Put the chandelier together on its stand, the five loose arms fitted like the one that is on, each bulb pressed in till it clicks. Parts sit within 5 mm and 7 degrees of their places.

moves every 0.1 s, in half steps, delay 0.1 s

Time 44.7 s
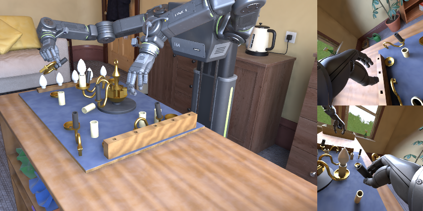C523 R400583538542588477499476403012t512526605i520550606m506552605r492536547l482535543e436561617 L486580467500600500545500589036t513485605i520436606m505436605r492466556l482467550e564505469

R567466599497512452500
R575470605498512450500e536494630
R581472607498512450500
R583474608500512449500
R579476597499510453500
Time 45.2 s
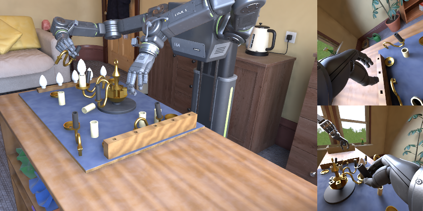C523 R414575560568567469480477405012t514526605i519550606m505551605r492536547l482535543e442562641 L486580467500600500545500589036t513485605i520436606m505436605r492466556l482467550e564505469

R566482572500506464500
R550488547500504474500t501524491m499491496
R539494528499502482500
R533496523500502484500
R533496523500502487500t500523491
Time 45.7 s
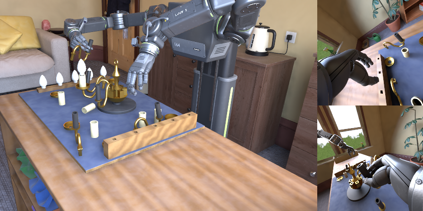C523 R425572572579551466471482406012t514526605i519550606m505551605r492536547l482535543e449552659 L486580467500600500545500589036t513485605i520436606m505436605r492466556l482467550e564505469

R531496525500502487500
R531496525500502487500e514468521
R535498517500502487500e515484520
R539502512500502487500e518502522
R542504508501502488500e522528520
